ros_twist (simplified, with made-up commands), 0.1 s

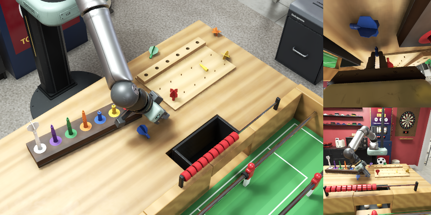R 717 -72 29, 7 60 -79, -99 11 -1, 11. Base. Camera 1377 -716 1130, -47 45 -76, 68 73 1

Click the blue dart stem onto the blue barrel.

twist: {linear: {x: -0.065, y: -0.087, z: 0.151}, angular: {x: -0.73, y: -0.74, z: 0.39}}
gripper: {position: 0.000}
cmd_vel: {linear: {x: 0.000, y: 0.000}, angular: {z: 0.00}}
